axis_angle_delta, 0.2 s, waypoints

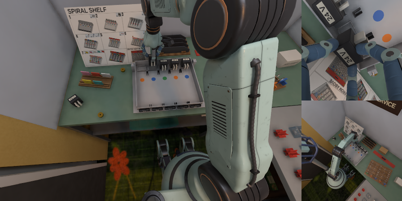R 532 150 115, -1 0 -100, -49 87 0, 36, tips 0 -31 145, 13 8 145, -27 17 146. Base. Camera 40 205 602, 42 -4 -90, -9 -100 0

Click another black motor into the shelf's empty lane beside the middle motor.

position: 0.1 0.1 -1.1; rotation: 0.13 -0.99 0.00 2.3; gripper: 2.1; thumb: 0.0 2.8 -1.3; index: -3.0 -1.6 -2.3; middle: 3.4 -2.2 -2.2
base: 0.0 0.0 0.0
